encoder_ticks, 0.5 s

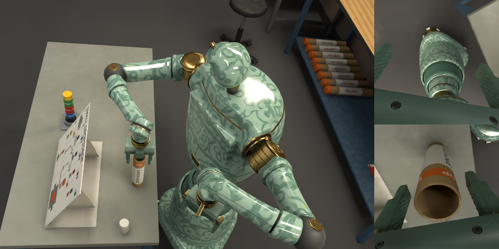R joints 86 30 -88 121 115 -111 65, 373 -84 173, 0 1 -100, -88 47 1, 72. L joints 137 69 -112 133 -107 113 -135, 344 286 328, 0 0 -100, 36 -93 0, 110. Torso joints 318. Base. Camera 785 649 1409, -42 -50 -76, -85 50 15
3025,2393,1044,3427,3357,785,2785,72,3608,2839,775,3558,827,3334,515,110,318,0,0,2048

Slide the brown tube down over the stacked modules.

2992,2392,1034,3417,3312,798,2770,43,3608,2838,775,3558,827,3334,515,110,318,0,0,2048
